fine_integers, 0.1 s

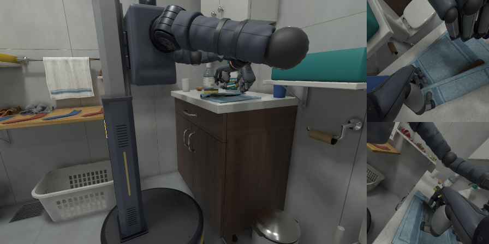R 369 -57 928, 2 34 -94, 5 94 34, 14, tips 18 27 106, 17 68 108, 6 43 74, -10 41 66, -22 39 59. L 537 -9 903, 3 55 -83, 4 83 56, 13, tips 17 -27 106, 17 -67 108, 6 -44 74, -10 -40 66, -21 -39 60. Base. Camera -173 -810 1000, 40 88 -26, 91 -42 -3
36926,-5701,92832,810,30845,5478,1378,1779,2670,10611,1711,6761,10795,643,4335,7400,-954,4069,6592,-2152,3928,5931,53656,-893,90282,694,29887,9059,1334,1693,-2714,10645,1713,-6716,10819,650,-4380,7433,-1000,-4013,6592,-2120,-3887,5970,0,0,0

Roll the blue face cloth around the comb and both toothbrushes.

36917,-5686,92840,810,30844,5476,1362,1771,2652,10613,1675,6761,10785,640,4344,7353,-954,4072,6606,-2137,3928,5934,53753,-1636,91156,697,30297,7696,1453,1671,-2628,10651,1668,-6781,10811,568,-4348,7402,-1007,-4017,6568,-2120,-3927,5928,7,0,-1
